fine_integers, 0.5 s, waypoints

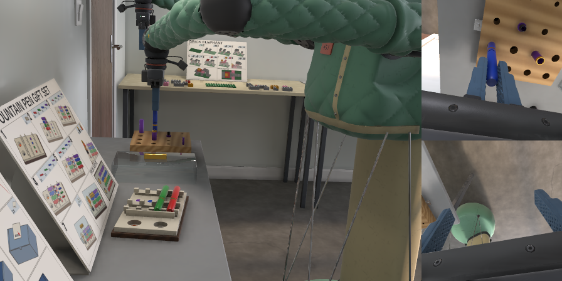R 551 -633 305, 0 0 -100, -34 -94 0, 110. L 606 -306 138, -1 0 -100, 37 93 0, 14. Camera 1089 1123 422, -42 -87 -25, -91 42 5
55132,-63304,30523,-30926,5441,-26,11000,60606,-30575,13825,-5968,-30783,-21,1386

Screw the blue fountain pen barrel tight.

55099,-63288,30489,-30930,5443,-24,11000,60628,-30589,13433,-19735,-24382,-12,0
